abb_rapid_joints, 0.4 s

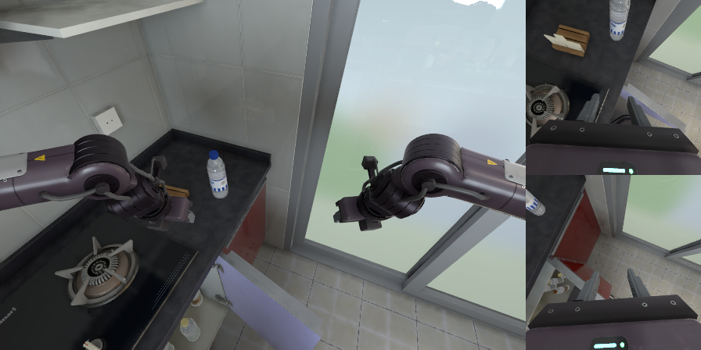R joints 91 62 -93 122 -72 -21 -39, 493 -216 1043, 42 4 -91, 10 -99 0, 50. L joints 107 59 -112 122 -65 -18 -35, 494 212 1042, 42 -4 -90, -10 -99 0, 51. Torso joints 814. Base. Head 0 44. Camera 139 2 1529, 72 0 -69, 0 -100 0
T_ROB_R: MoveAbsJ [90.7,61.8,-92.6,121.5,-72.5,-21.1,-39.1], vmax, fine, tool0;
T_ROB_R: g_MoveTo 50.5;
T_ROB_L: MoveAbsJ [107.4,58.5,-112.3,122.4,-64.7,-17.6,-35.2], vmax, fine, tool0;
T_ROB_L: g_MoveTo 51.2;
Set_torso [813.7];
Set_base [0.0,0.0,0.0];
Set_head [0.0,43.5];

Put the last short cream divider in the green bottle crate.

T_ROB_R: MoveAbsJ [90.7,62.0,-92.6,121.8,-72.5,-21.2,-39.1], vmax, fine, tool0;
T_ROB_L: MoveAbsJ [107.5,58.6,-112.3,122.7,-64.8,-17.7,-35.0], vmax, fine, tool0;
Set_base [35.8,33.6,-6.0];
Set_head [0.1,43.5];
